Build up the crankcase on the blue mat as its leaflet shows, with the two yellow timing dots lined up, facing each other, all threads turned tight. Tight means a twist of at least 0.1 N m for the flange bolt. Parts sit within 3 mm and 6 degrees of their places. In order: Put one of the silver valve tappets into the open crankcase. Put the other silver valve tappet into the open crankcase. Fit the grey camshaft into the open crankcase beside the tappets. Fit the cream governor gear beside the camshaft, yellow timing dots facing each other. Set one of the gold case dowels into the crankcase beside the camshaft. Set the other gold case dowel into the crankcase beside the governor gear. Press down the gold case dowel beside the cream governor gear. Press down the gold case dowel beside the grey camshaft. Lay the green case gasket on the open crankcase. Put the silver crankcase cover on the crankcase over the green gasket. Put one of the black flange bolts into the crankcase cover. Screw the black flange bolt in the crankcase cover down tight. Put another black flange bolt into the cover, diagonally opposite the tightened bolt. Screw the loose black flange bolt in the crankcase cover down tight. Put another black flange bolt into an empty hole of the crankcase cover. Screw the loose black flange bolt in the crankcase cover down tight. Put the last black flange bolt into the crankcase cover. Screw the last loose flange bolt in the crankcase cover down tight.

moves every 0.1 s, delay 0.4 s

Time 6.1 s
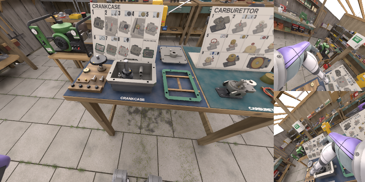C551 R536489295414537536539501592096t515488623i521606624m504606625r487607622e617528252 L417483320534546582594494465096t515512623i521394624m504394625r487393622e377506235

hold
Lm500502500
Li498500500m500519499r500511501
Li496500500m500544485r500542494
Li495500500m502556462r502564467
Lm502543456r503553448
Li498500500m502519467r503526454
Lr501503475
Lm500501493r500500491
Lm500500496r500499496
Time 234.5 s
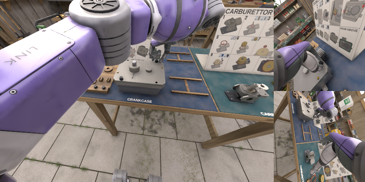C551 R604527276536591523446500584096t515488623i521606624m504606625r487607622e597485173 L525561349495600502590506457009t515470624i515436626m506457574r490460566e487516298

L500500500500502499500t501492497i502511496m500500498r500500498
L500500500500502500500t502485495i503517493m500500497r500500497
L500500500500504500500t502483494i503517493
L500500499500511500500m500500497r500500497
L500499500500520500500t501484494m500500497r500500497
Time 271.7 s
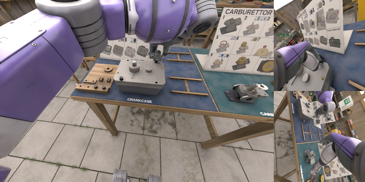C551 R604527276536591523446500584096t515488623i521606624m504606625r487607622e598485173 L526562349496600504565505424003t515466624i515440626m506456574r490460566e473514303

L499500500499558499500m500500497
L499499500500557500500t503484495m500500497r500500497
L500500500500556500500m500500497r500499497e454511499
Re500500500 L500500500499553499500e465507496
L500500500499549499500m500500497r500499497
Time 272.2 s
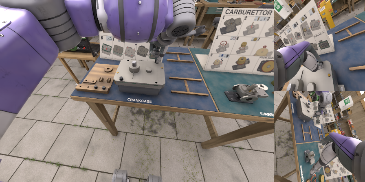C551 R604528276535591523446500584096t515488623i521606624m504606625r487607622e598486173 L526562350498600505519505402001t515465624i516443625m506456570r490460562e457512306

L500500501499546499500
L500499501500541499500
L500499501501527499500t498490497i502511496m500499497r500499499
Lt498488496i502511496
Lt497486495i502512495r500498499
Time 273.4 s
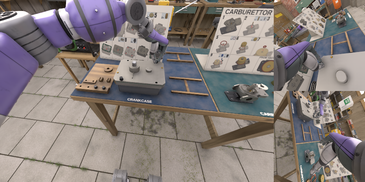C551 R604527276536591523446500584096t515488623i521606624m504606625r487607622e598486173 L526562349505600502407506463001t519465624i517444625m507455562r490457556e436522306

L500500500500479500500t499503500i500497500
L500500499500468501500i500497500e503492499
L500500499500460501500t500501500
L501500499501455500500t499500500m500500502r500501503
L501500500501450500500t498499500i499498500m500502506r500501505
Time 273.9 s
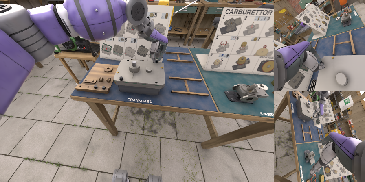C551 R604527276536591523446500584096t515488623i521606624m504606625r487607622e598485173 L526561350505600502412505452006t519469624i516441625m507455562r490458556e435519305

L501500500500447500500t497500500m500502508r500500507
L501501500500447500500m500503506r500501506e550491501
L501501499501461501500m500502504r500501505
L500500499501480501500t499500500m500501503
Lr500500502
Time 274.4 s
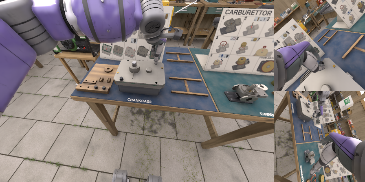C551 R604528276536591523446500584096t515488623i521606624m504606625r487607622e598486173 L526562350502600505466505406009t518470624i516438625m507455564r490459558e443515306

hold
Li500499500m499498502
Lt500495500i500504500
L500501499
L500502499t500495500
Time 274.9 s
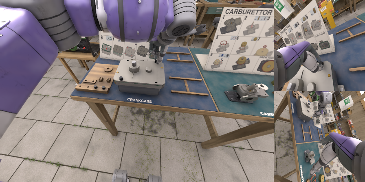C551 R604527276536591523446500584096t515488623i521606624m504606625r487607622e597485173 L525561349499600506521506402008t516470624i516436625m507458572r490460565e457512306

L500501500500501500500t499495500i500504500
Lt500492497i501508497
L500501500499502500500t502477490i504523490m500500497r500500498
L500501500499503500500t505466482i507533482r500500497
L500500500500503500500t503475489i505524489
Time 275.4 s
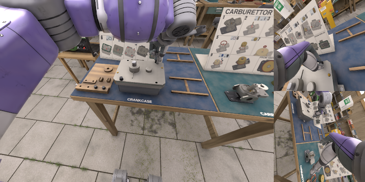C551 R604527276536591523446500584096t515488623i521606624m504606625r487607622e598485173 L526562349499600505521506402004t515467625i516439625m506456574r490460566e457512306

L499500500501508500500t501484494i503517493m500500497r500500497
L499500500500515500500t499484494i503518493r500500497
L497500500500525500500t500481492i504521491m500500497
L497500501500536500500t500477489i505524488m500500497r500500497e465504499
L496500501500542500500t500473487i506527485
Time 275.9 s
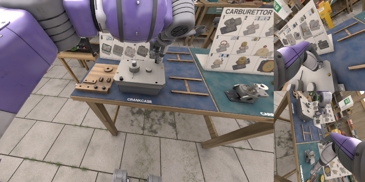C551 R604527276536591523446500584096t515488623i521606624m504606625r487607622e598485173 L526562349499600505517505402000t517463623i516441625m506456571r490459563e456512306

L496500501500543500500t499470485i506530483m500500497r500499497
L496499501500544500500t497471484i507533480m500500497
L495500501499544500500t498478486r500499498e481513498
L495500502500538500500t498478487i507532481m500500497r500499498e490510499
L496500503500528499500t492510506i499493502m500501509r500501509
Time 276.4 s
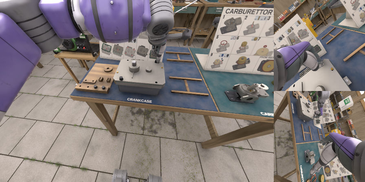C551 R604527276535591523446500584096t515488623i521606624m504606625r487607622e597486173 L526562349501600505466505406000t521459622i516444624m506456567r490459559e443514306

L496500502500522499500t492509506
L496501502500520500500t491508505
L496502504500520500500t493501501i501508498r500500502
L497503505500520500500t495487493i504524490m500499498r500500498
L497503504500516500500t497475483i507536480m500500497r500500497
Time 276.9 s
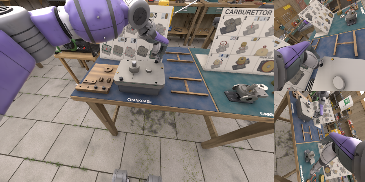C551 R604528276535591523446500584096t515488623i521606624m504606625r487607622e597486173 L526562349504600502413505451000t524450619i516445624m506456565r490458558e435521305

Lt497473482i507535479m500500497r500500497
L499502502500502501500m500500497r500500497
L498500502t490513505i499495501m500500503r500500502
Lt490508503i500500501r500500504
Lt493493497i503515494m500500501r500500502
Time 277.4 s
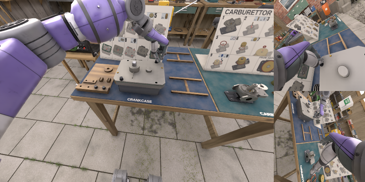C551 R604527276536591523446500584096t515488623i521606624m504606625r487607622e598486173 L526562349506600500402506483000t526448620i519444624m506456572r490460564e439526306

Lt496479487i507531483m500500497r500500497
L500500501500500500500t497474483i508535478r500500497
Li507534479m500500497r500500497
L499500500m500500497r500500497
Lt495477485m500500497
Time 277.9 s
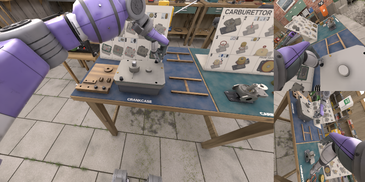C551 R604527276536591523446500584096t515488623i521606624m504606625r487607622e598486173 L526562349505600500401505485000t524448620i516443625m506457573r490460565e440526307

Lm500500497r500499497
L500500500t494480487i506529483m500500497r500499497
L499500500t493490493i504521489m500500497
Lt492497497i502514494m500500497r500499497
Lt491504501i500506499m500500497
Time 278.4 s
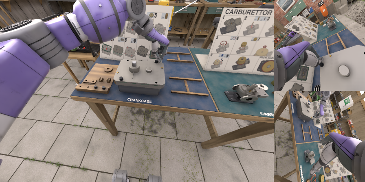C551 R604527276536591523446500584096t515488623i521606624m504606625r487607622e598485173 L527562349505600500401505485000t526445619i517447623m506456568r490460560e440526306

Lt490511504i498497502m500500497r500499498
Lt491512504i498496503
Lt491514503i497494502m500500501r500500501
L498500500t492518503i497492502m500501505r500502506
Lt494521503i498492500m500501510r500502509
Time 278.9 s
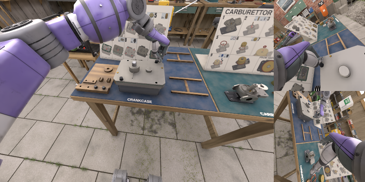C551 R604527276536591523446500584096t515488623i521606624m504606625r487607622e598486173 L527562349505600500401505485000t527445618i517448624m506456564r490458556e441526306

Lt494520504i498493500m500500507
Lt492521505m500500505r500500506
Lt489520505m500500502r500500503
L500500501t493508502m500500502
Lt499498500m500500502
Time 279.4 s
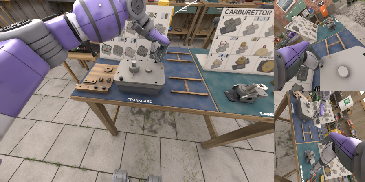C551 R604527276535591523446500584096t515488623i521606624m504606625r487607622e597486173 L527561349505600500401505485000t522456619i515438628m507457567r490459560e440526307

Lt503494500
hold
hold
Lt500498500
L500499500
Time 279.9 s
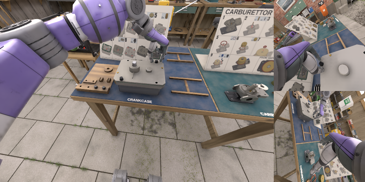C551 R604527276536591523446500584096t515488623i521606624m504606625r487607622e598486173 L526562349505600500401505485017t512477624i514434627m507457573r490460566e440526306

L500498500
hold
hold
hold
L498500500500499500500
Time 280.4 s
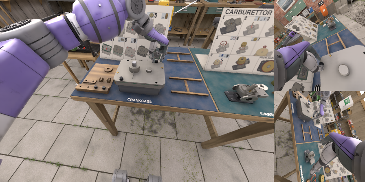C551 R604527276536591523446500584096t515488623i521606624m504606625r487607622e598486173 L526562349505600500401505485011t515471624i514434627m507457574r490460566e440526306

L496501501500498500500
L496501501501496500500
L499500500500493500500
L500499500500486500500
L500499500500478500500
L499500500500469500500
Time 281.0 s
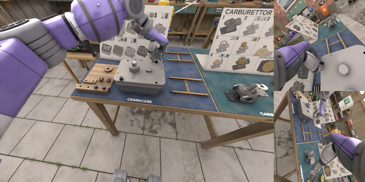C551 R604527276536591523446500584096t515488623i521606624m504606625r487607622e598486173 L525561350505600500402505483010t515471624i514434627m507457574r490460566e439526306

L500500499500461500500e497479498
L501501499500457500500
L501500499500459500500
L501500500500475500500
L500500501501490500500
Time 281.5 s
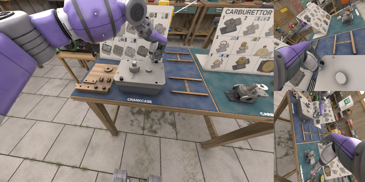C551 R604527276536591523446500584096t515488623i521606624m504606625r487607622e598486173 L525561350504600502415505447010t515471624i514434627m507457574r490460566e435522305

hold
hold
L501501499t500498500i500509499
L501502499t500496500i500511499
L501502499499501500500i500511499
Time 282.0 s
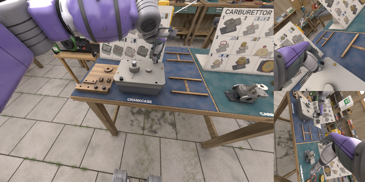C551 R604528276536591523446500584096t515488623i521606624m504606625r487607622e598486173 L525562350502600505449505414010t515471624i514434627m507457574r490460566e438516305

Lt500496500i500507499
L500500499500502500500t500496500i500504499
L500500499500502500500t500496500
L500500499500502500500t501487496i503521493m500500499r500500499
L500500500500504500500t503473488i507537483m500500497r500500497
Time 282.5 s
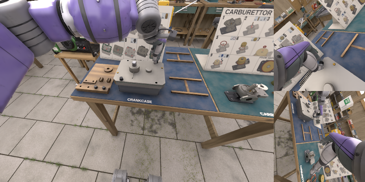C551 R604527276536591523446500584096t515488623i521606624m504606625r487607622e598486173 L525562349502600504448505415003t515467624i515441627m507457574r490460566e438516305

L500500500500511500500t505463479i510547471
L500500499500518500500m500500497r500500497
L500500499499525500500t504462479i510546471m500500497r500500497e492506499
L500500499499528500500m500500497
L500499500500526499500t503464480m500500497r500500497
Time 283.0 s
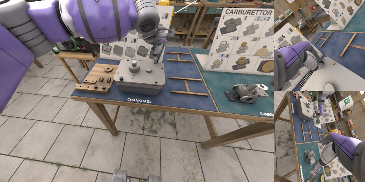C551 R604528276536591523446500584096t515488623i521606624m504606625r487607622e598486173 L525562349502600505443505418000t516465624i516443627m507457572r490460564e438517305

L500500500500523499500
L500500500500521500500m500500497r500499497
L500500500500521501500
L501499500500521500500
L501500499499521500500t499464481i511548470m500499498r500499498
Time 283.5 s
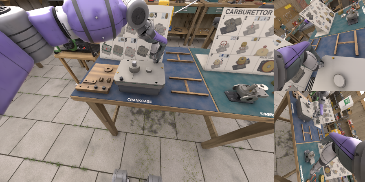C551 R604527276536591523446500584096t515488623i521606624m504606625r487607622e598486172 L525562350505600503414505449000t518464624i516443627m507457567r490460560e435520305

L501500499499521500500
L501500499500520501500e516503502
L501500499500521501500
L501500499500521501500t496465481m500499499r500499500
L501500498500521500500
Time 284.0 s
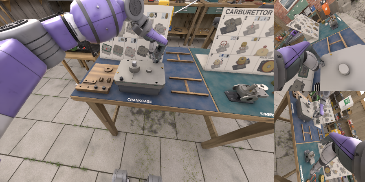C551 R604527276536591523446500584096t515488623i521606624m504606625r487607622e598485172 L525562350505600501401506484000t521463623i516443627m507456564r490458557e439526306

L501500498500519501500t493465481i510548469
L501500498499512501500
hold
L500500498500502501500
Lt492465481
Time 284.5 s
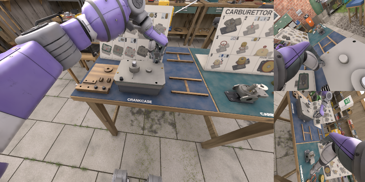C551 R604528276536591523446500584096t515488623i521606624m504606625r487607622e598485172 L526562350506600499402506521000t523463623i516443627m507455563r490457556e448528307

hold
L500500499500500500500t491465481
hold
hold
Lt490465481i510549469
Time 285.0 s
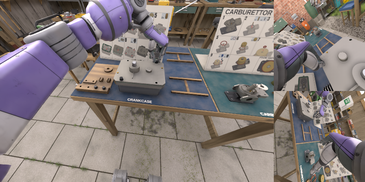C551 R604528276536591523446500584096t515488623i521606624m504606625r487607622e598485172 L526562350506600499404506528000t523463623i516443627m507455563r490457556e453527307

L500500500500500500500
Lt489465480i510549468
hold
hold
Lt490466482i509548470
L501500499500501501500t494483494i505525490
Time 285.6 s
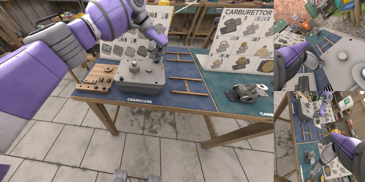C551 R604528276536591523446500584096t515488623i521606624m504606625r487607622e598486173 L526562350507600499404507527000t523463623i516443627m507455563r490457556e452528307

L501499498500501502500t500501500i500499500
hold
Lt500500499i500498500
Lt499500499i500498500
Lt500502499i500497499
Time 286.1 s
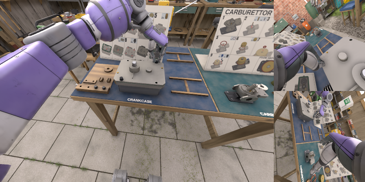C551 R604527276536591523446500584096t515488623i521606624m504606625r487607622e598486173 L526562350507600499404507527000t522463624i516443627m507455563r490457556e452528307

Lt496508500i499491498m500499503r500502504
Lt493509501i499494499m500501507r500503506
Lt494506501i500497499m500501504r500503507
Lt496500501i500501500m499502506r500501506
Lt498497500m499499504r500500504
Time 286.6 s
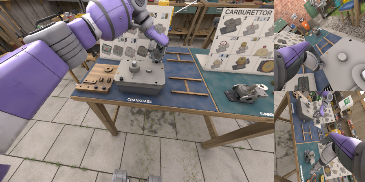C551 R604528276536591523446500584096t515488623i521606624m504606625r487607622e598486173 L526562350505600499404505528005t523467623i516439627m507455563r490457556e453527307

Li500502500
L500499500m500500502r500500501
Lm500500502r500500501
L500499500
L500499500m500500502
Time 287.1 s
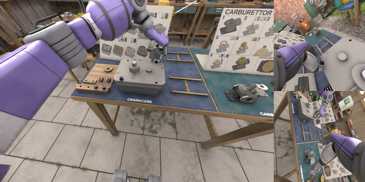C551 R604528276536591523446500584096t515488623i521606624m504606625r487607622e598486173 L526562350505600499404505528012t516472624i515434626m506456571r490460565e453527307

hold
Lm500501501
hold
hold
L499490500t500502500i500497500
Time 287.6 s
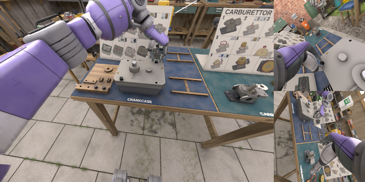C551 R604528276536591523446500584096t515488623i521606624m504606625r487607622e598486173 L526561350505600499404505528010t515471624i515436626m506456574r490460566e453527307

L498479499
L491470496500499500500
L480468492
L462477486500498500500e455491496
L447487481500497500500e440499492
L440494478499497500500e434506484
L437497477499497500500e437507480
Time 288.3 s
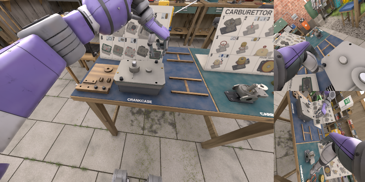C551 R604528276536591523446500584096t515488623i521606624m504606625r487607622e598486173 L524554349505600499404505528013t515473624i516433626m506457574r490460566e452524307

L439499477499497500500e443507476
L439498477499497500500e446506471
L439498477499497500500e449503467
L438501476499496501500
L441508477499497501500
